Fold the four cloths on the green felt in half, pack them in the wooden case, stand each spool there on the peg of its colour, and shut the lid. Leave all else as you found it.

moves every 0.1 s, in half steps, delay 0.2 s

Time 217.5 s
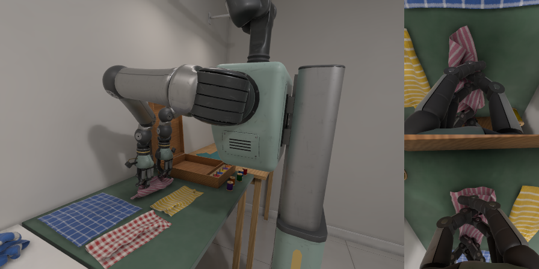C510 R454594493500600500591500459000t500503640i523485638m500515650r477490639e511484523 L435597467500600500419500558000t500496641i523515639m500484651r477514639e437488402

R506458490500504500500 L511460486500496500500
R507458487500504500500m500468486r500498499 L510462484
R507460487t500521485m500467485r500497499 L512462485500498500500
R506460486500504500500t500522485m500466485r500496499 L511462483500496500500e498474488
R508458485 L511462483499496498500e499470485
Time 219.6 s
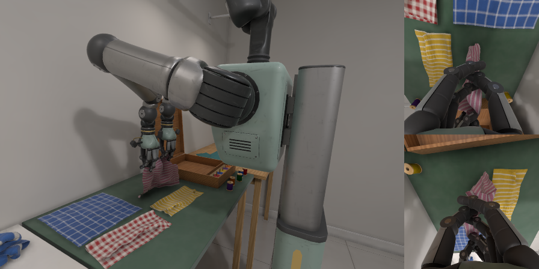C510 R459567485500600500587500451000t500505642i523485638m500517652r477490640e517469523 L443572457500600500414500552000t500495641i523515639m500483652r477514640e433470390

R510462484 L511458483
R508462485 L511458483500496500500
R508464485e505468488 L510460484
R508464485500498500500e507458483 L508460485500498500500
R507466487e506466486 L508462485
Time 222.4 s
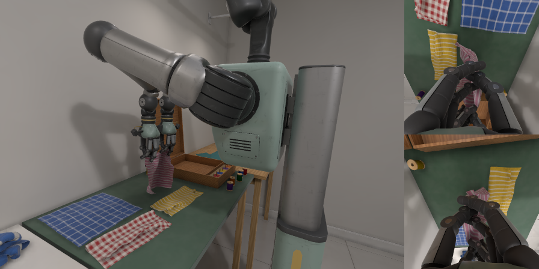C510 R458561483500600500588500452000t500506641i523485638m500517652r477488640e518462520 L443561455500600500412500548000t500496641i523515639m500483652r477514640e434464385

R462526522 L462528522
R464530521501500502500 L463532519501498502500
R464532521502500504500 L464532518502498504500
R467534519505500504500e475518486 L466532517503500505500
R469534518505500504500 L466534517503500505500
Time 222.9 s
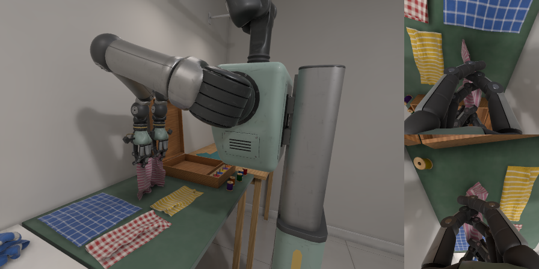C510 R446571490499600500588501453000t500506641i523485638m500518652r477488640e510469517 L431571462499600500412499547000t500495641i523515639m500483652r477514640e434471393

R468534517 L468536517505500504500
R469534518502500504500 L468536517
R468536517503500505500 L467536515502500504500
R469536518503500505500 L470536516503500505500
R471538517503500505500 L472538515503500505500
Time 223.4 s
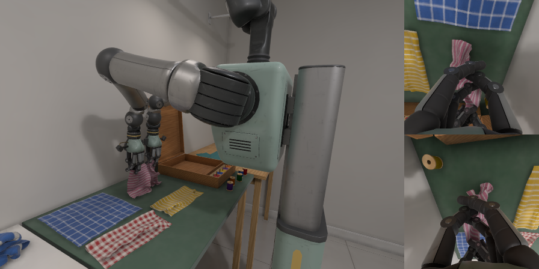C510 R438580495496600502588504453000t500506641i523485638m500517652r477488640e505474515 L423580467497600502412496547000t500496641i523515639m500483652r477514640e435477397

R473538516503500505500 L472538515503500505500
R472538515503500505500 L472538515503498505500
R473540516505500504500 L472540515505498504500
R474540516505500504500e484546490 L472542512505500504500
R479536511e487544493 L478536509
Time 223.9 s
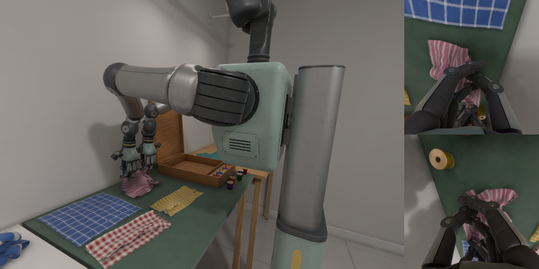C510 R429591500492600504588509453000t500506641i523485638m500518652r477488640e500482512 L414591472492600504412491547000t500495641i523515639m500483652r477514640e437486403

R485532510502502504500 L482530509502500504500e511546517
R488522508 L488522506
R493514504501500502500 L494518501
R497506499 L496508497
hold
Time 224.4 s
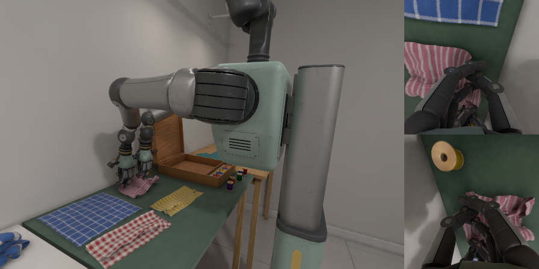C510 R424600503490599506587512453000t500506641i523485638m500518652r477488640e496491509 L409600475490599506413489547000t500495641i523515639m500483652r477514640e439496407

hold
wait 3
R503498501
hold
hold
hold
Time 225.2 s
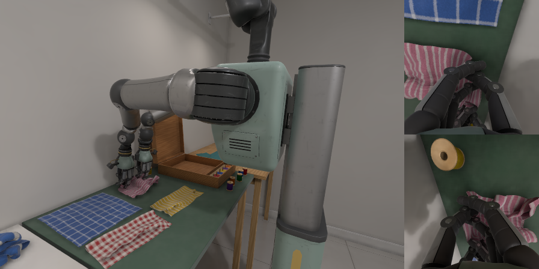C510 R423600503489599506588512453000t500506641i523485638m500518652r477488640e496492509 L408601475490599506413488547000t500495641i523515639m500483652r477514640e440497407

Rt500516486i500503501m500467485r500500499 Lt500484487i500497501m500532485r500499499
Rt500499497i500517506m500483492r500514504 Lt500501497i500483506m500516492r500485504
Rt500479504i500532509m500502496r500526506 Lt500522504i500468508m500497496r500472506
Rt500471505i500535507m500509496r500530506 Lt500528505i500465506m500491496r500468506
Rt500463507i500514504m500494496r500515504 Lt500538508i500485503m500506496r500485503
Rt500457505i500485497m500478494r500488498 Lt500543505i500512499m500523494r500513498
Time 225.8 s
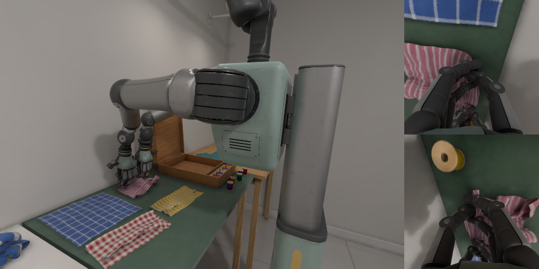C510 R424600503490599506587512453000t500502640i523499643m500517650r477499643e496492509 L408601475490599506413488547000t500500640i523502643m500484650r477501643e440497407

Rt500492502i500493500m500488498r500495500 Lt500521502i500503502m500511499r500504501
R501498497t500515496i500502500m500499499r500502500 Lt500486496i500494501m500496500r500494501
Rt500519495i500513501m500512501r500511501 Lt500481495i500485500m500486501r500485501
Rt500509496i500514501m500514501r500512501 Lt500487496i500485500m500486501r500485501
Rt500498498i500513500m500513501r500512500 Lr500491500
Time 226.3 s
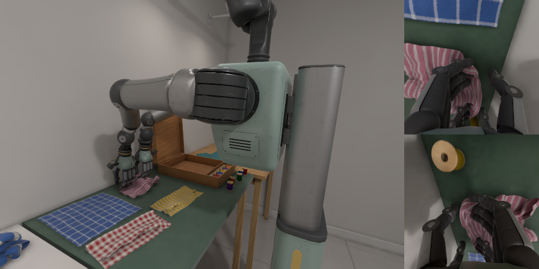C510 R423600503490599506587512453018t500473648i523509646m500509646r477510646e496492509 L408601475490599506413488547027t500533648i523488647m500488646r477488646e440497407

Lr500495500
Rr500505500
hold
hold
hold
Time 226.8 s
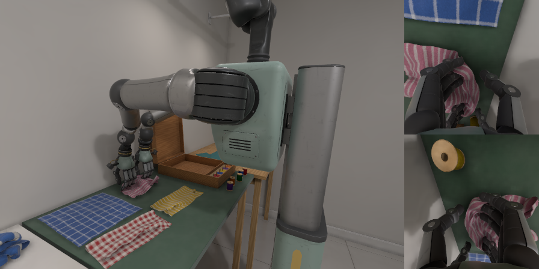C510 R423600503490599506587512453030t500475645i523523646m500523647r477523646e496492509 L408601475490599506413488547031t500525645i523477647m500477647r477477647e440497407

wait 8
R502496499 L501496497
R502490499 L501490497
R503484496 L503484496
R503480496 L504480495
R503478496 L504478495
R504476495 L504476495
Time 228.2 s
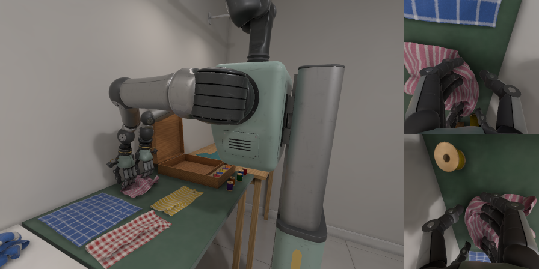C510 R424598503490599506587512453031t500475645i523524646m500524647r477524647e496491509 L408599475490599506413488547031t500525645i523476647m500477647r477476647e439496407

R506478495 L504478495
R505484497 L505484497
R504490498 L503490496
L503496496
hold
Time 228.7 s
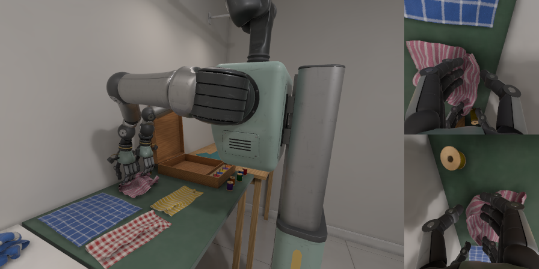C510 R424594503489599506587512453031t500475645i523524646m500524647r477524647e498488511 L409594475490599506413488547031t500525645i523476647m500477647r477476647e438492405

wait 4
L503498496
hold
hold
Ri500510500r500511500
Ri500520502r500520502
Ri500520502r500520502
Ri500520500r500519500
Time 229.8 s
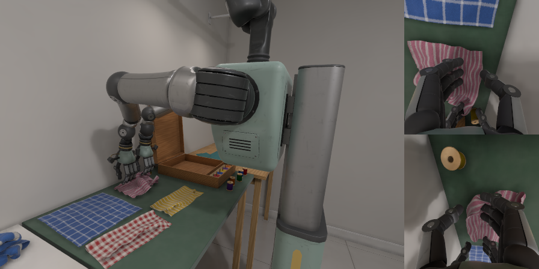C510 R424594503490599506587512453031t500475645i523526646m500524647r477526647e498487511 L409594475490599506413488547031t500525645i523476647m500477647r477476647e438492405

Ri500514499r500514498
hold
Ri500504499
hold
hold
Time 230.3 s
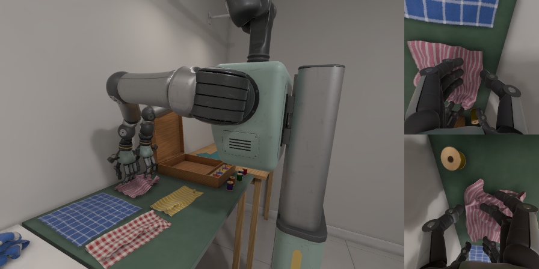C510 R424594503490599506587512453031t500475645i523553647m500524647r477552647e498487511 L409594475490599506413488547031t500525645i523476647m500477647r477476647e438492405

R512482494499500498500t500486500i500484500m500514500r500483500 L511486490499500498500t500503500i500497500m500497500r500497500
R526470489497500495500r500484500 L520474483498500496500t500506500i500494500m500493500r500494500
R538466482496500493500m500512500 L532470475496500493500t500509500i500491500m500490500r500491500
R549470477495500491500 L540474468495500491500t500511500i500489500m500489500r500489500
R556482473496500493500t500497500 L542484465496500493500t500510500i500491500m500491500r500491500
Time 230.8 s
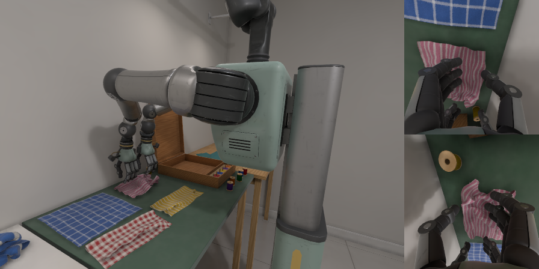C510 R428590501492600505588509453052t500465645i523541647m500535647r477541647e499485512 L412591473492600505412490547038t500529645i523472647m500473647r477473647e437489403

R560492471497500495500 L543494466497500495500
R561498471497500495500 L547500464497500495500
R563498470497500495500 L547500464497500495500
R559498470497500495500 L542500467
R552498473e515494512 L537500472498500496500e495492487
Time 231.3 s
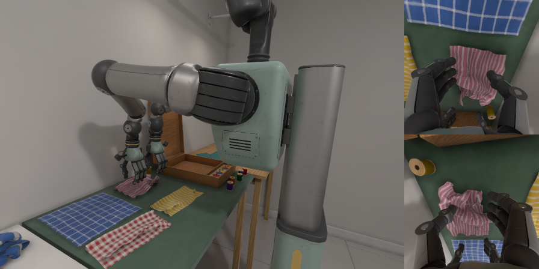C510 R443587494497600502588503453059t500461645i523538647m500538647r477538647e506481518 L424589463498600502412497547059t500539645i523462647m500462647r477463647e433485396

R539498480 L527500477e497496495
R528498485499500498500 L521500484
R516500492 L512500492499500498500
hold
hold
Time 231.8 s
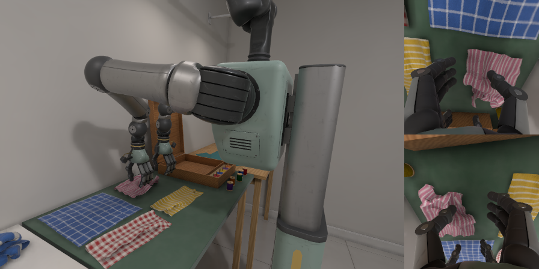C510 R454586489499600501588501453059t500461645i523538647m500538647r477538647e511479522 L432589458500600501412500547059t500539645i523462647m500462647r477462647e430484391

L501498497
R499498498t500502500i500498500m500498500r500498500 Lt500498500i500502500m500502500r500502500
R494500501500502500500t500505500i500495500m500495500r500495500 L499502498t500494500i500505500m500506500r500505500
R487504505t500509500i500491500m500491500r500492500 L497510499t500491500i500509500m500509500r500509500
R480508508500504500500t500511500i500489500m500489500r500489500 L496516500500502500500i500506500m500502500r500502500
R474510511500506500500t500512500i500488500m500488500r500488500 L495520503t500490498i500505499m500505499r500505499
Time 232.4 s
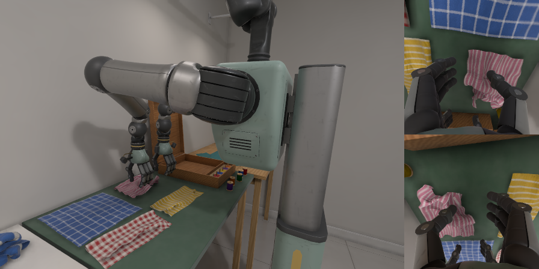C510 R454587490500600500588500452056t500462645i523536647m500536647r477537647e511480522 L432589458500600500412500547056t500538645i523464647m500464647r477464647e430484391

R475512508500506500500t500504499i500498499m500498499r500498499 L495522503499502498500t500498500i500501500m500502500r500502500
R480514506500504500500t500515496i500492498m500492498r500493498 L496522502t500497500i500504500m500506500r500505500
R487516505500504500500t500502500i500497500m500497500r500498500 L497522499t500494499i500503500m500503500r500503500
R490518503501504502500t500502501i500496501m500496501r500497501 L499524498500502500500t500482495i500509498m500509498r500509498
R496522500t500501500i500500501m500500501r500500501 L500524500t500499500i500502500m500501500r500502500
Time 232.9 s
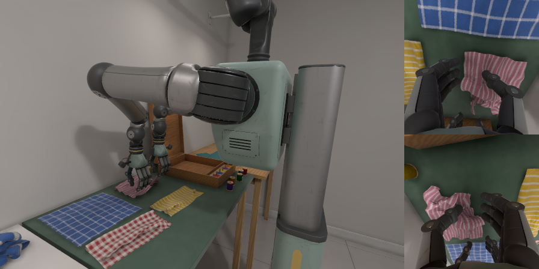C510 R448590492500600500586500449032t500475644i523525646m500525646r477525646e507483519 L430595459501600500413501549041t500529645i523471647m500471647r477471647e431488393

R499522498500502500500t500514495i500493498m500493498r500493498 L500522500t500504501
R499522498t500500501i500499500m500499500r500498500 L501522497
R499520498 L501518497m500499500
R501516497t500493502m500503501 L502514499
R502510499 L502510499
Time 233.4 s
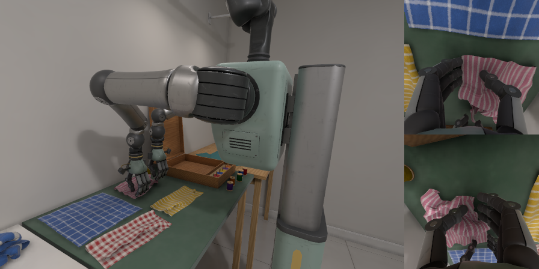C510 R446596493500600500584500447017t500484643i523518646m500518646r477520645e505487518 L429602459501600499413501549033t500525644i523475646m500474647r477475646e431493395

R502506499t500498500i500501500m500501500
Lt500502501
Lt500503501
hold
hold
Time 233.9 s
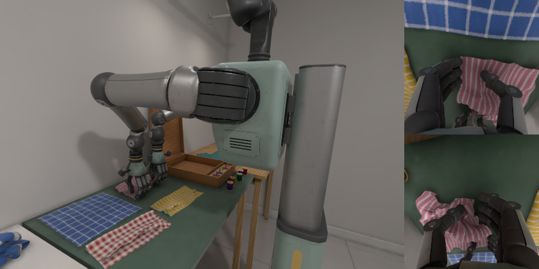C510 R446600493500600500585500447026t500478645i523521647m500521647r477521646e504489518 L429604459501600500413501549034t500526644i523475646m500474646r477474646e431494395

L502504499497500495500t500504501
L502504499496500493500
hold
L504504498t500505502
hold
Lt500505502
Lt500505502
Lt500506502
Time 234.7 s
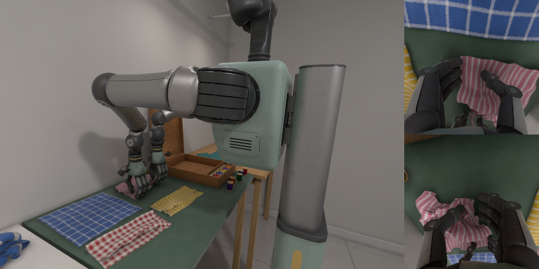C510 R446599493500600500585500447026t500478645i523521647m500521647r477521646e504489518 L429604459503600498413503549035t500526645i523475646m500474646r477474647e432494396

Rt500501500i500498500m500498500r500499500 Lt500501501i500501500m500501500r500502500
Rt500504500i500495500m500495500r500495500 Lt500496500i500505500m500505500r500505500
Ri500495500m500495500
Rt500504500i500495500m500495500r500495500 Lt500495500i500505500m500505500r500505500
Rt500504500i500495500m500495500r500495500 Li500505500m500505500r500505500
Rt500504500i500495500m500495500r500495500 Lt500499500i500505500m500505500r500505500
Rt500504500i500495500m500495500r500495500 Lt500501500i500505500m500505500r500505500
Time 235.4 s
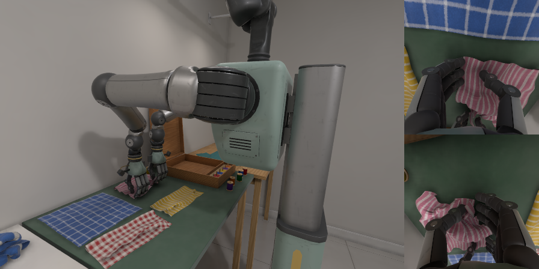C510 R446600493500600500585500447017t500481645i523515647m500516647r477516646e504489518 L429604460503600499413503549027t500524645i523480646m500479646r477480647e432494396

Rt500504500r500496500 Li500505500m500505500r500505500
Rt500504500 Li500505500m500505500r500505500
Rt500505498i500497499m500497499r500497499 Li500505500m500505500r500505500
Rt500515493i500491496m500491496r500492496 Li500501500m500502500r500501500
Rt500521489i500487495m500487495r500488495 Lt500488497i500505498m500506498r500506498
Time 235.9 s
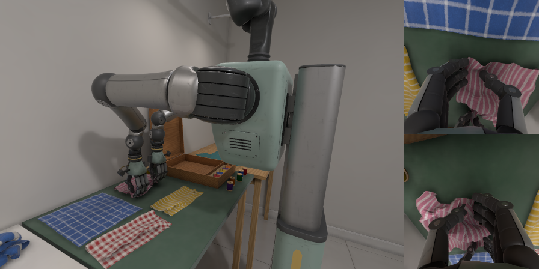C510 R446599493500600500584500447006t500487645i523510647m500510647r477510647e504489518 L429604459503600499413503549020t500524644i523487647m500487647r477487647e432494396

Rt500515492i500491496m500490496r500492496 Lt500475490i500512495m500511495r500512495
Rt500512494i500497499m500490497r500497499 L504504495t500467483i500516492m500516492r500516492
Rt500508497i500501501m500490497r500500501 Lt500474487i500514494m500514494r500514494
Rt500504498i500503502m500492497r500502502 Lt500483491i500510496m500513495r500509496
Rt500502499i500503502m500492497r500502502 Lt500488494i500505499m500515495r500505499
